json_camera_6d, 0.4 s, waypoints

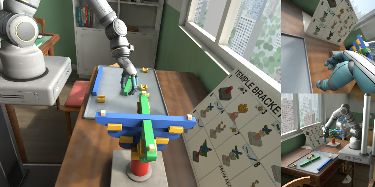R -50 -17 739, -20 88 43, 63 45 -63, 40, tips 13 13 105, 20 66 105, 5 66 105. Base. Camera 493, 10 -86 -51
{"arm": {"position": [-0.050, -0.017, 0.739], "rotation": [0.752, -0.144, 0.644, 0.629, 0.449, -0.635], "gripper": 0.040, "thumb": [0.013, 0.013, 0.105], "index": [0.020, 0.066, 0.105], "middle": [0.005, 0.066, 0.105]}, "base": [0.000, 0.000, 0.000]}

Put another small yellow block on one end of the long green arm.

{"arm": {"position": [-0.165, -0.015, 0.838], "rotation": [0.937, 0.162, 0.308, 0.185, 0.517, -0.836], "gripper": 0.040, "thumb": [0.013, 0.013, 0.105], "index": [0.020, 0.066, 0.105], "middle": [0.005, 0.066, 0.105]}, "base": [0.000, 0.000, 0.000]}
